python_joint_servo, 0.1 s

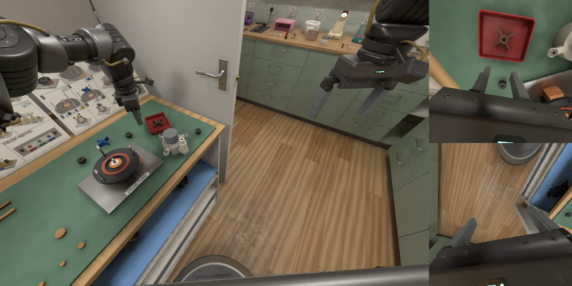R joints -29 140 53 117 -77 42 157, 424 -319 1125, 0 0 -100, 0 100 0, 110. L joints 110 15 -131 59 -68 35 -116, 665 272 939, 1 0 -100, -94 -35 -1, 44. Torso joints 666. Camera 129 -5 1361, 67 -4 -74, -6 -100 0
right.servo_j([-0.506, 2.446, 0.920, 2.047, -1.336, 0.731, 2.744])
right.gripper.move(0.110)
left.servo_j([1.928, 0.260, -2.293, 1.031, -1.194, 0.604, -2.026])
left.gripper.move(0.044)
torso.move(0.666)

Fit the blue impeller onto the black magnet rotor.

right.servo_j([-0.505, 2.446, 0.919, 2.048, -1.337, 0.730, 2.744])
left.servo_j([1.964, 0.416, -2.278, 1.187, -1.200, 0.532, -2.013])
left.gripper.move(0.045)
